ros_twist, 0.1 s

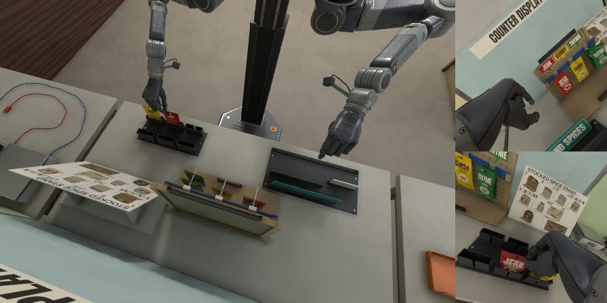R 409 -330 128, 14 22 -96, 98 -16 11, 0, tips 15 40 124, 16 53 125, 7 44 72, -10 40 64, -21 39 58. L 515 292 296, 40 -10 -91, -88 23 -42, 9, tips 15 -30 124, 15 -64 126, 6 -44 74, -10 -40 66, -22 -39 60. Base. Camera 870 99 874, -42 -13 -90, -29 96 0

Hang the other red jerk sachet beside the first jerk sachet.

right_twist: {linear: {x: 0.001, y: 0.002, z: 0.138}, angular: {x: 0.00, y: 0.00, z: 0.00}}
right_gripper: {position: 0.000}
right_thumb: {thumb_x: 0.000, thumb_y: 0.000, thumb_z: 0.000}
right_index: {index_x: 0.000, index_y: 0.000, index_z: 0.000}
right_middle: {middle_x: 0.000, middle_y: 0.000, middle_z: -0.011}
right_ring: {ring_x: 0.000, ring_y: 0.001, ring_z: -0.012}
right_little: {little_x: 0.000, little_y: 0.000, little_z: 0.000}
left_twist: {linear: {x: 0.000, y: 0.000, z: 0.000}, angular: {x: 0.00, y: 0.00, z: 0.00}}
left_gripper: {position: 0.009}
left_thumb: {thumb_x: 0.000, thumb_y: 0.000, thumb_z: 0.000}
left_index: {index_x: 0.000, index_y: 0.000, index_z: 0.000}
left_middle: {middle_x: 0.000, middle_y: 0.000, middle_z: 0.000}
left_ring: {ring_x: 0.000, ring_y: 0.000, ring_z: 0.000}
left_little: {little_x: 0.000, little_y: 0.000, little_z: 0.000}
cmd_vel: {linear: {x: 0.000, y: 0.000}, angular: {z: 0.00}}
